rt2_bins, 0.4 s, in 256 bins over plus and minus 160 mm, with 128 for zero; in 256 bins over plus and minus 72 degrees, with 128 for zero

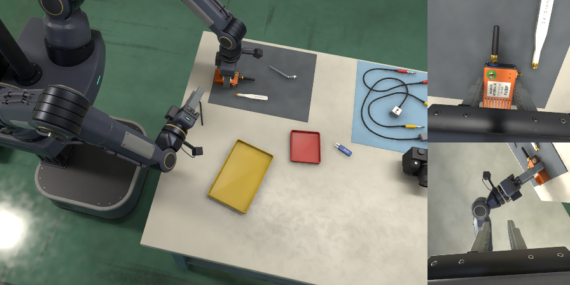R 540 2 175, 20 98 0, -47 10 -88, 30. L 598 187 16, 0 0 -100, 7 -100 0, 49. Camera 714 -572 1133, -9 41 -91, 97 24 1

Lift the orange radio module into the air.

0 129 132 128 128 128 128 185 125 124 173 128 128 124 164
